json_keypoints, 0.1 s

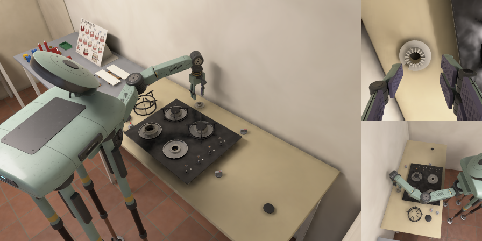R 824 -197 924, -1 1 -100, -83 56 1, 52. Base. Camera -442 -815 1972, 64 38 -66, 45 -89 -8
{"arm": {"points": [825.1, -197.6, 1043.9, 853.4, -216.8, 923.5, 794.2, -176.7, 924.4]}, "base": [0.0, 0.0, 0.000]}

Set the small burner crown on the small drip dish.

{"arm": {"points": [836.3, -200.5, 1017.4, 863.9, -222.1, 897.2, 808.4, -176.8, 897.6]}}
